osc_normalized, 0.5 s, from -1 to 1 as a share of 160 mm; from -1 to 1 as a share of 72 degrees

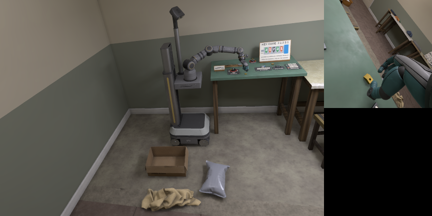R 627 51 34, 0 0 -100, 37 -93 0, 16, tips 14 20 90, 14 59 92, 6 37 62. Base. Camera 341 -2062 948, -26 81 -52, 96 21 -16

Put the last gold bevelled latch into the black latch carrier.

[0.043, -0.019, -0.193, 0.000, 0.000, 0.000, 0.61, 0.000, 0.000, 0.000, 0.000, 0.000, 0.000, 0.000, 0.000, 0.000, 0.000, 0.000, 0.000]
